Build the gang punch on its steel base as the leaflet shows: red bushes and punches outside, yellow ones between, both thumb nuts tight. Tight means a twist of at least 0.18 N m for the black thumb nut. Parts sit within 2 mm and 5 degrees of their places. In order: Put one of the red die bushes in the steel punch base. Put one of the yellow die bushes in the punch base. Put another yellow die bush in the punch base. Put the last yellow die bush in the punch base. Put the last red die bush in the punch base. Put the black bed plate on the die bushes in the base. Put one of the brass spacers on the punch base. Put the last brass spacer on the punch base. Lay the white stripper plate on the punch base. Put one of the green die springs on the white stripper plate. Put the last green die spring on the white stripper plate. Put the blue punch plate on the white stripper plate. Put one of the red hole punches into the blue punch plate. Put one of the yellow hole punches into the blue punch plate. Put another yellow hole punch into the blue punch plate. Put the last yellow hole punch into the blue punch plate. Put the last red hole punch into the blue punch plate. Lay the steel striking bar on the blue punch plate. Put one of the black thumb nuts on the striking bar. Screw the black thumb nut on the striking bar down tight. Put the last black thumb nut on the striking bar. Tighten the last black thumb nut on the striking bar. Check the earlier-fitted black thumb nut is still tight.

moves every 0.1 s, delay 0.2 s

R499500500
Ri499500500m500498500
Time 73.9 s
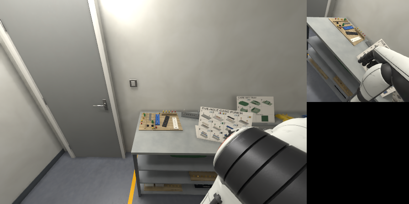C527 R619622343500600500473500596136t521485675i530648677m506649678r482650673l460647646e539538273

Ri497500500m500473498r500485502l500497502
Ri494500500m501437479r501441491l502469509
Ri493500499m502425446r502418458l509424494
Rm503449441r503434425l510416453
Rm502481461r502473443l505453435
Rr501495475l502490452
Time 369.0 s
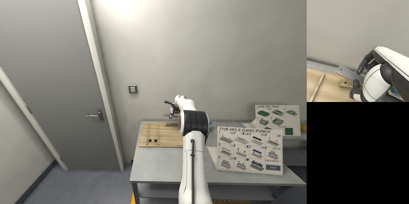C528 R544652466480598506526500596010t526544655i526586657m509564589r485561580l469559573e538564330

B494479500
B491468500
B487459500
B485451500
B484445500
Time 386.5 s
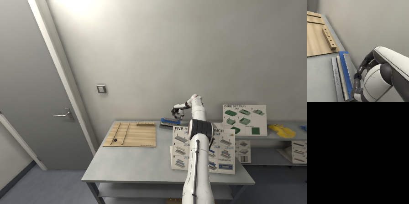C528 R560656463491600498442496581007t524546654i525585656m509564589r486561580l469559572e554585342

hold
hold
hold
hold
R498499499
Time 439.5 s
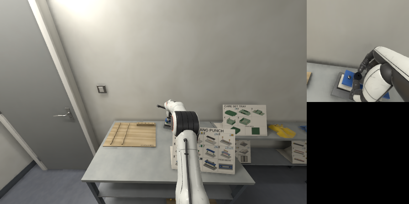C528 R543662469495600509546494589015t525541655i524592656m509563596r486559585l469556577e531567333

Rm500500503
Rr500500502
Rl500501502
R499499498
hold
hold
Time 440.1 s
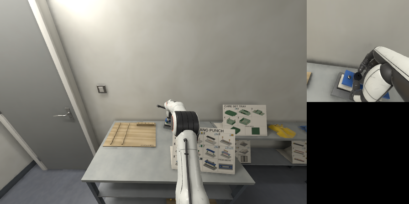C528 R543662469495600509546494589016t524541655i524593656m509562605r486557594l469555584e531567333

hold
R499499499498507500500
R499499499496514499500
R499499500496515498500
R499499500496515498500
R499498499496516498500
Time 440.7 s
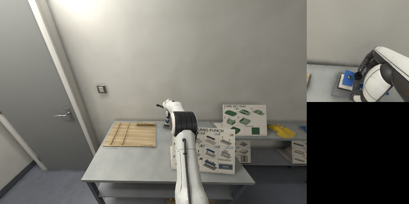C528 R542662468496600506555497584016t524540655i524593656m509562605r486557594l469556585e530568335

R499499499496515498500
R499500499497510498500
R500500500498505499500
R503499502
R505500504
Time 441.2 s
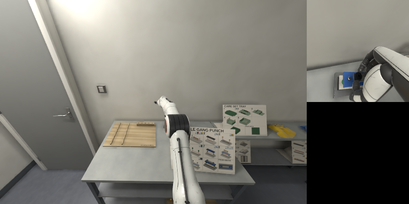C528 R542662468500600500574500567016t524540655i524593656m509562605r486557594l469556585e526576340

R502501508
R498500512t500501500
R496500515
R495500513t502503500
R484499496t502504499
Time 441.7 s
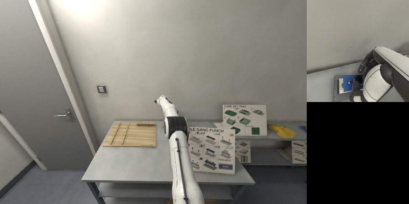C528 R543662472500600499576500565018t523538655i524593656m509562605r486557594l469556585e526582344

R475497479
R486495479t499500500
R505498488t499499500
R515501493
R517500490
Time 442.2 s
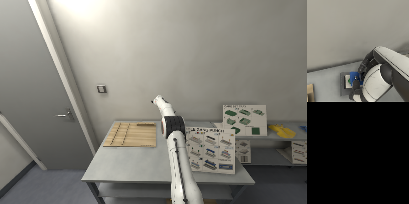C528 R536662469501600500576499566014t525542654i524593656m509562605r486557594l469556585e523578342

R517500484
R512502480i499498500
R505501482500501500500i500497500
R505501486i500496500
R516501503
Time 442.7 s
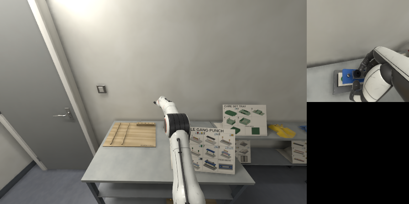C528 R542662464500600500575500566016t524541654i524595657m509562605r486557594l469556585e525572338

R526501518
R514502518i500500499
R495500509i500502500
R485498505i500501500
R485499506t501499501
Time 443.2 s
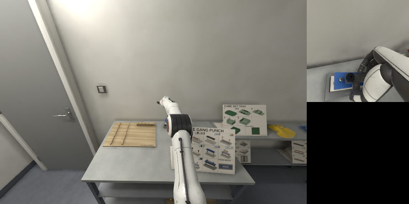C528 R549663467500600499576501565014t524541654i524591656m509562605r486557594l469556585e528576340

R488499510
R492499514t504501501
R495500516
R495500513t504505500
R484500496
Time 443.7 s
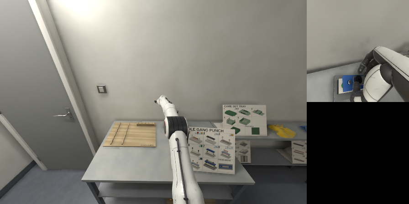C528 R543662472500600499576500565019t522537655i525592656m509562605r486557594l469556585e526581344

R475497480t500502499
R486495479t499499499
R505497488
R515500492t499499500
R517500490
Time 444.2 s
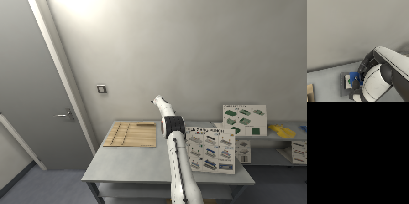C528 R536662469501600500576499566014t525542655i525592656m509562605r486557594l469556585e523578342

R515500485
R509502482i499497499
R504501482
R505501486i500496499
R516500503
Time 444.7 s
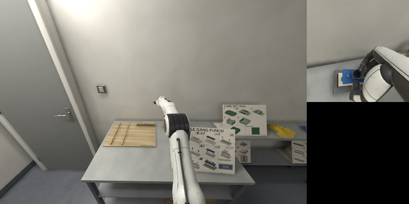C528 R541662464501600500575500566017t525541655i524595657m509562605r486557594l469556585e525572338

R526501518
R515502518i500500501
R496500510i500501500
R485499505
R484499506
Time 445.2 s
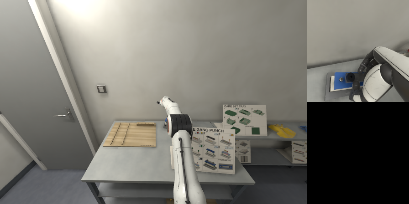C528 R549663467500600499576501565015t524541654i524592656m509562605r486557594l469556585e528576340

R487499510
R492499514t504501500
R496500516t504503500
R495500513
R484499496t502504500
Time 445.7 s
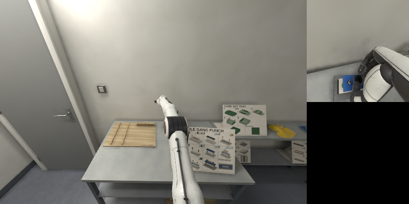C528 R543662472500600499576500565018t523538655i524593656m509562605r486557594l469556585e525582344

R475496479t500501500
R487495479t499500500
R505498488
R515501493t499499500
R516500491i499501501
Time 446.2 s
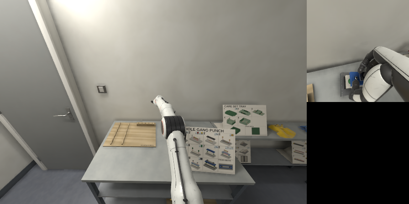C528 R536662469501600500576499566015t526541655i524593656m509562605r486557594l469556585e523578342

R513500491
Ri499497500
hold
R500501498i500496500
hold
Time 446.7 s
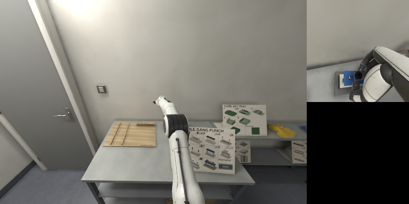C528 R540662467501600500575500566017t525540655i524595657m509562605r486557594l469556585e524575340

R500500497i500496499
R502501491i500496499
R503501485i500495499
R503501481i500495499
R504501485
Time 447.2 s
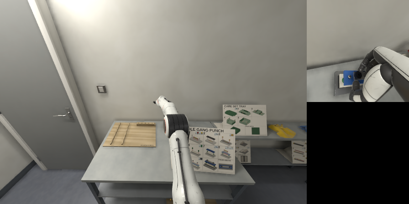C528 R541662466501600500575500566017t525540655i524594657m509562605r486557594l469556585e525574339

R516502502i500495498
R526502518i500499499
R515502518i500501500
R496500510i499503501
R485499505501500500500i499503501
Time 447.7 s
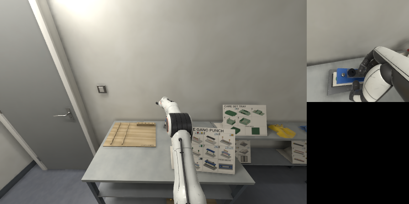C528 R548663465501600499576500565014t525540655i525589655m509562605r486557594l469556585e528573339

R484499506t501502499i500503501
R489500510i500502501
R494499513t502503499
R497498515t502505499i500499500
R496499514
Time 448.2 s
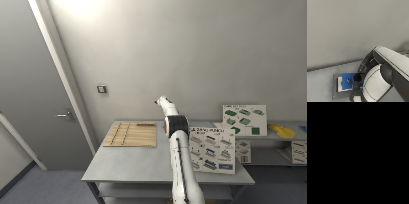C528 R543663470500600500576500565019t523538655i525593657m509562605r486557594l469556585e526579343

R484499496
R475497479
R486494479t500499500
R505497487
R515501492
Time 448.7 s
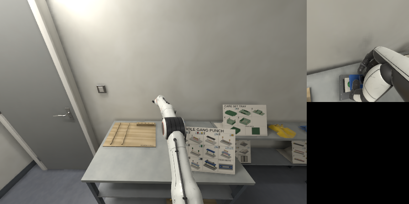C528 R536663471500600500576500565014t525542654i525593657m509562605r486557594l469556585e523580343

R516501490t499499500
R515501484i498500500
R511501481
R505501482i499496499
R505501486i500495499
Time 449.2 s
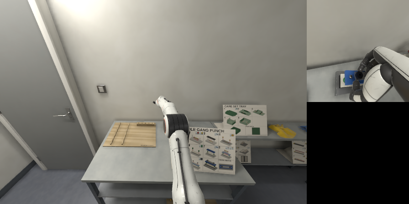C528 R541662466501600500575499566017t524541654i524596657m509562605r486557594l469556585e525573338

R516501502
R526502518i500499499
R515502518i500501500
R496500510
R485499505
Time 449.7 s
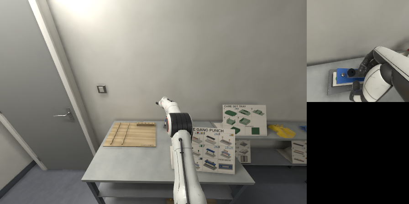C528 R548662465500600500576500566014t524541654i525591656m509562605r486557594l469556585e528573339

R485499506t501502500
R489500510t502502500
R494500513
R497499516
R496499514t503507498
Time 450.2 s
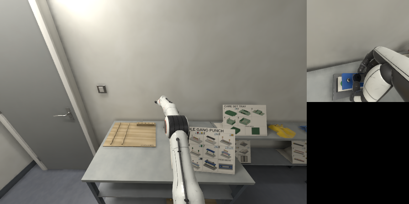C528 R543663470500600500576500565018t523538656i524592656m509562605r486557594l469556585e526579343

R484498496
R475496479t500501499
R487495479
R506498487t499498500
R515501492
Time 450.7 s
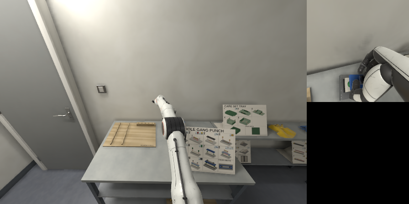C528 R536662471500600500576500565013t525543654i524592656m509562605r486557594l469556585e523580343

R517500490
R517500485
R516500480i498502501
R508501481i499499500
R506501485i499498500
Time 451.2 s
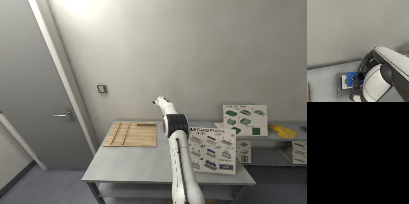C528 R540662466501600500575499566016t524541654i525594657m509562605r486557594l469556585e525574338

R516501503
R526502519i500499500
R515502518
R495501509
R485499506
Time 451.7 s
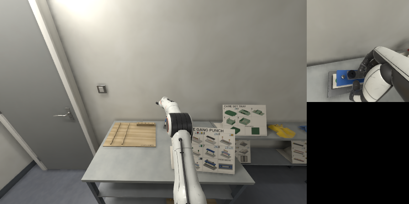C528 R548662465500600500576500566015t524541654i524592656m509562605r486557594l469556585e528573339

R484499506t503500501
R486499502
R490499498t507502501
R495499497t505503501
Rt503502501
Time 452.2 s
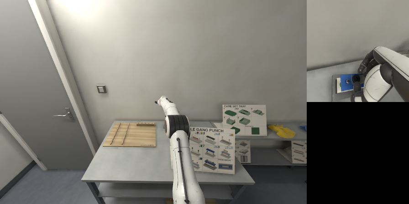C528 R543662468500600500575500566017t522539654i524592657m509562605r486557594l469556585e526577341

hold
hold
R506499490500499500500
R511499483500497500500t500499500
R517499490t499499500
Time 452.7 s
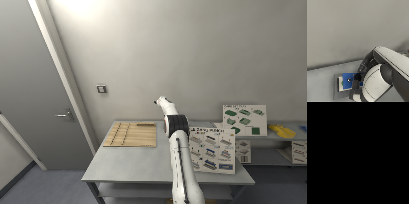C528 R542662467500600500575500566014t527542655i524592657m509562605r486557594l469556585e525576341

R517500502t498499499
R506500507
R491499506
R485498505t499500500
R485499506
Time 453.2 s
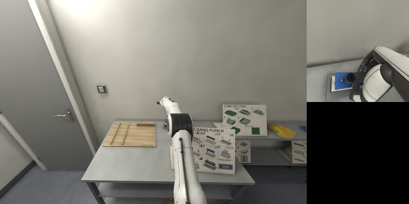C528 R548663466500600500574500567015t525541654i524592657m509562605r486557594l469556585e528573339

R489499510
R493499513t502501500
R495499515
R495499513t503503500
R493499501
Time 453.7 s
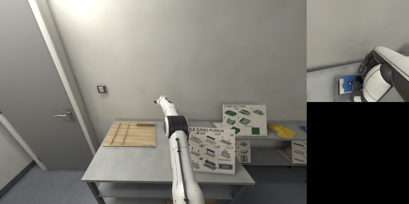C528 R542662471500600500574500567018t523538655i524592657m509562605r486557594l469556585e526579343

R492498487t500501500
R499497480
R509498482
R509499490
hold
